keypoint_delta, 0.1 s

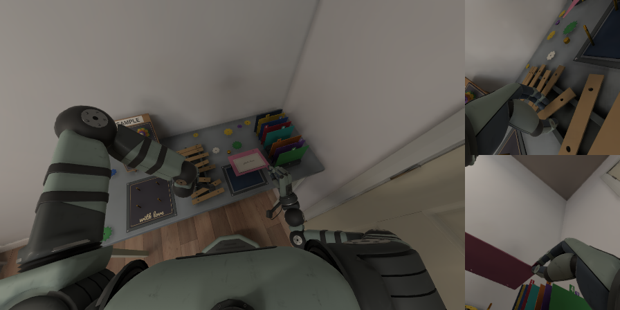R 145 557 293, -51 13 85, 16 -96 24, 0, tips 12 34 105, 14 43 105, 5 38 53, -8 37 47. L -157 652 285, -1 100 0, 17 0 -99, 28, tips 13 -19 104, 20 -60 105, 6 -59 105, -9 -34 56. Base. Head -6 57. Camera 685, 0 84 54, 100 0 0

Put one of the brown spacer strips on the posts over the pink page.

R500531475500480503502480500t503512496i502488495m500500500r500500500 L500500500501500495500500504t500500500i500500500m499500500r500500500
